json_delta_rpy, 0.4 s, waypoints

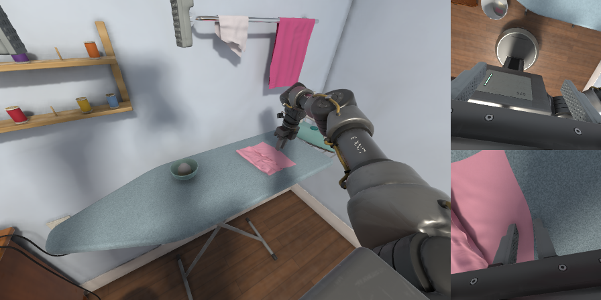R 608 -623 908, 14 6 -99, 4 -100 -6, 24. L 315 -40 1390, 0 0 -100, 0 -100 0, 110. Camera 128 -42 1392, 71 -39 -58, -48 -88 0

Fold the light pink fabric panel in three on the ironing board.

{"right": {"position": {"x": 3.6, "y": 0.5, "z": -15.8}, "rotation": {"roll": -0.5, "pitch": 2.0, "yaw": -0.4}}, "left": {"position": {"x": -0.6, "y": -0.2, "z": 0.2}}}
